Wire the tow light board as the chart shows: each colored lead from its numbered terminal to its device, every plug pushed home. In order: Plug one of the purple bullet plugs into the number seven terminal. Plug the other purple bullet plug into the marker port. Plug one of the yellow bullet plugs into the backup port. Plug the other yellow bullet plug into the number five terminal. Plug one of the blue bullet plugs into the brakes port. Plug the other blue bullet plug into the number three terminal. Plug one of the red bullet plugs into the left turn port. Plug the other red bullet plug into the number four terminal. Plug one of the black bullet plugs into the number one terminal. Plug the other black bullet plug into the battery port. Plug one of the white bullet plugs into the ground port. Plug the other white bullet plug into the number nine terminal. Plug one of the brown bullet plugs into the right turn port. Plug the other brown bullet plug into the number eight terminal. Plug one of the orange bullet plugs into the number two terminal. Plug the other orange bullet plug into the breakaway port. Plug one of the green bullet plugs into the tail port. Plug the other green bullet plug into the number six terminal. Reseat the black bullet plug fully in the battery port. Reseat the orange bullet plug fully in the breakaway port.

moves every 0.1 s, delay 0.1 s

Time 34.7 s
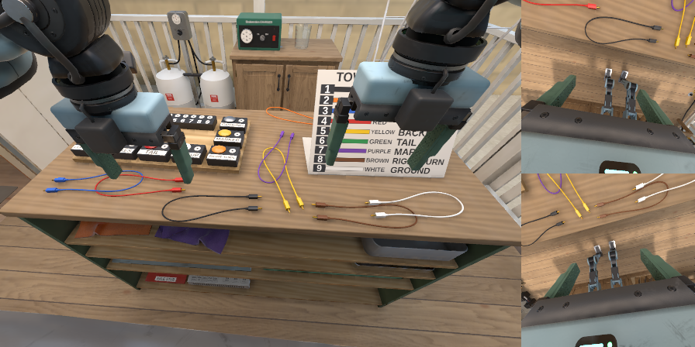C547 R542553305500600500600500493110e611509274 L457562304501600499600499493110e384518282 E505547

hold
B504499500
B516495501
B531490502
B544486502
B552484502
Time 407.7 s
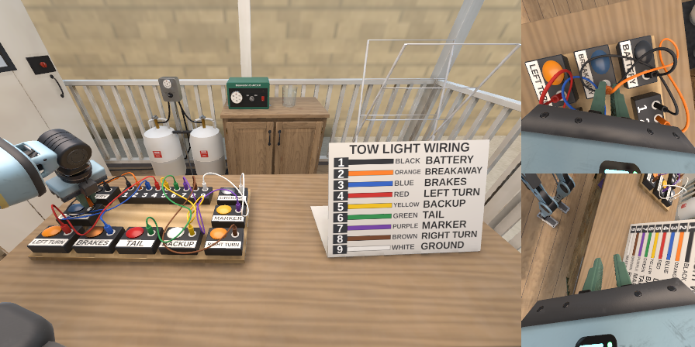C535 R607565280449582526455449573021e641557199 L371607359466593516543500590011e366552277 E517535

L508500502
L505500501
L501500500
L495500499
L490500498
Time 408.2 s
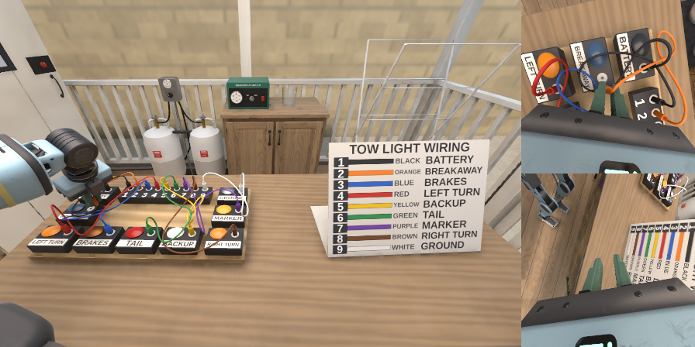C535 R606565280449582526455449573021e641557199 L374607360466593516543500590011e367553279 E517535

L488500498
L490500498
L493500499
L496499500
hold
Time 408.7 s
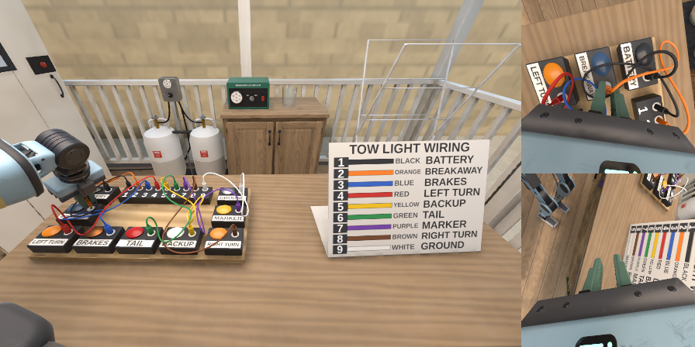C535 R606565280449582526455449573021e641557199 L369607359466593516543500590011e366552277 E517535

L500500500
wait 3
L500501500
L500502500
L500503500
L500504500
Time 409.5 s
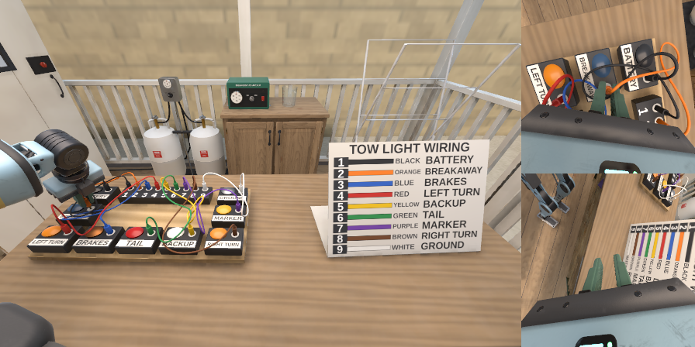C535 R606565280449582526455449573021e641557199 L369608359466593516543500590011e365552277 E517535

L500506500
L500508500
L500510500
L500512500
L500514500
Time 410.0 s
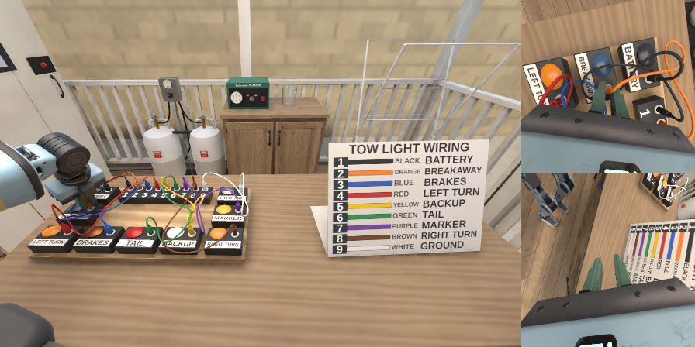C535 R606565280449582526455449573021e641557200 L368609359466593516543500590011e365552277 E517535

L500516500
L500514500
hold
hold
L500506500
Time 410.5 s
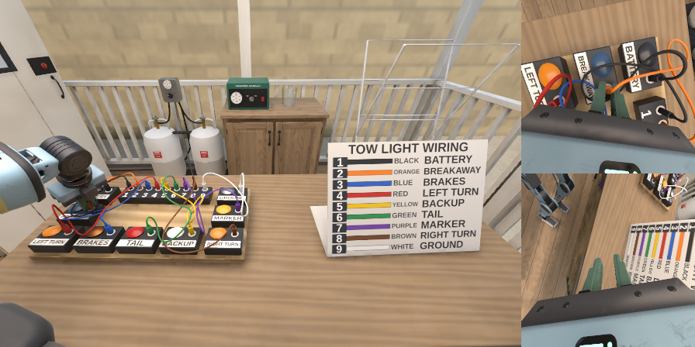C535 R606565280449582526455449573021e641557200 L368611360465592517543499590011e365553277 E517535

L500500500
L500499500
hold
hold
hold
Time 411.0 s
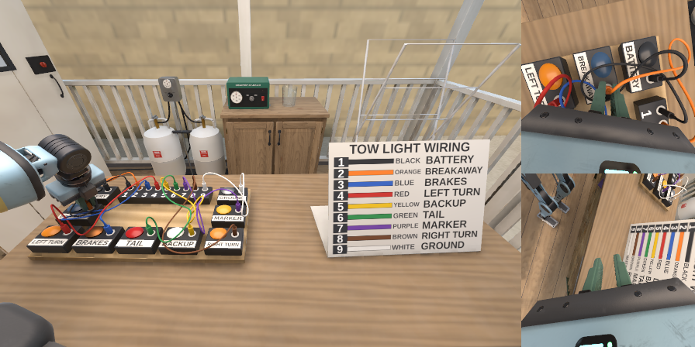C535 R606565280449582526455449573021e641557199 L368610359466593516543500590011e366553277 E517535

L500500500500500500510
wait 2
L500499500
L500493500
L500485500
L500476500
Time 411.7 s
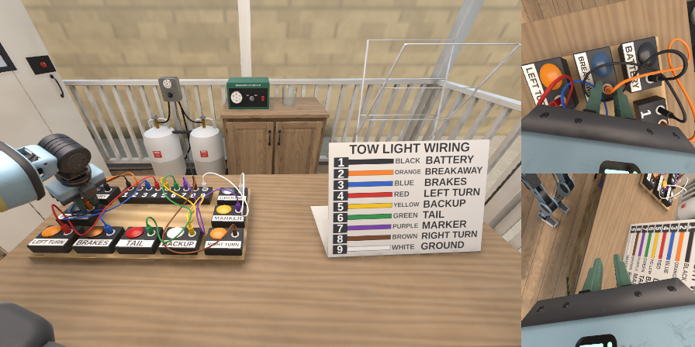C535 R606565280449582526455449573021e641557199 L369609359466593516543500590021e366552277 E517535

L500468499
L500463499
L500462499
L500468500
L500475500
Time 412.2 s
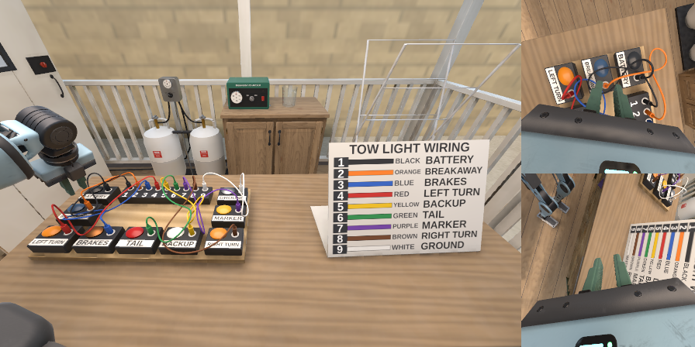C535 R606565280449582526455449573021e641557199 L369592359466593516543500590021e365550277 E517535

L500487500
hold
L499500500
hold
R500500500500500500540 L501499499500501499540
R500500500500500500540 L508495490499505498540
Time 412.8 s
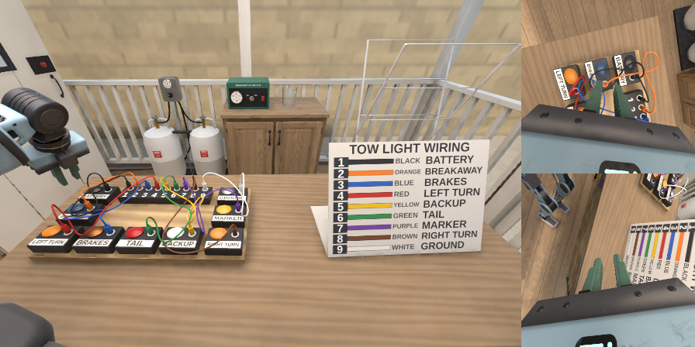C535 R606565280449582526455449573021e641557199 L368586359466593516543500590021e366549278 E517535

R500500500500500500540 L516489479498511497540
R500500499500500500540 L524484468497517495540
R500500499500500500540 L530481461497520494540
R500500500500500500540 L533480458497521494539
R500500501500500500532 L534482457497522494500
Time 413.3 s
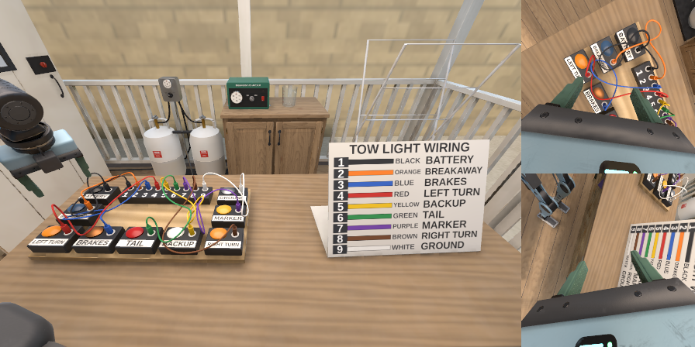C535 R606565280449582526455449573086e641557199 L380578345478596520565499576092e361546268 E517535

L534483457498523493500
R500500500 L535484457499524493500e491496473
L535484456500524493500
L533485458501523494500
L528488465501520495500
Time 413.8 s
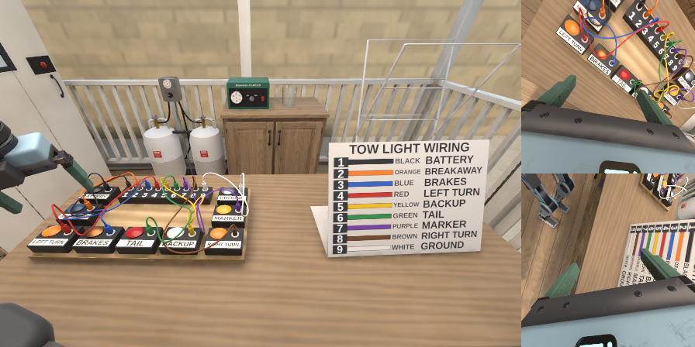C535 R606565280449582526455449573110e641557199 L399569322499597524590491543110e356543253 E517535

L521491475501515496500
L511495487
L504498496500503499500
hold
L500500500
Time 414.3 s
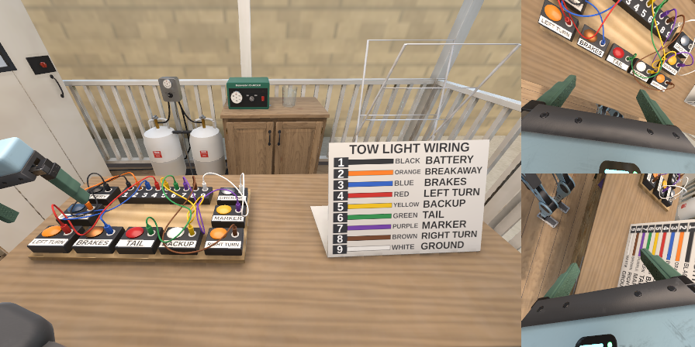C535 R606565280449582526455449573110e641557199 L406566313507597525596486525110e355542246 E517535

hold
hold
hold
hold
hold
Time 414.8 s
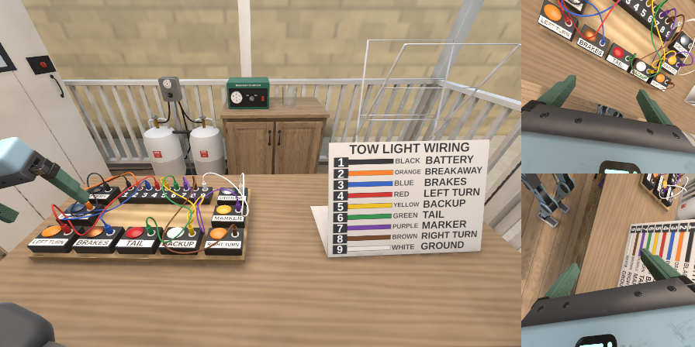C535 R606565280449582526455449573110e641557199 L406566313507597525596486525110e355542246 E517535

hold
hold
hold
hold
hold
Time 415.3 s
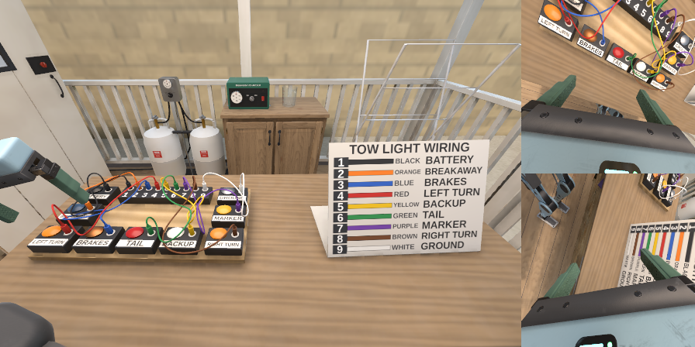C535 R606565280449582526455449573110e641557199 L406566313507597525596486525110e355542246 E517535

done
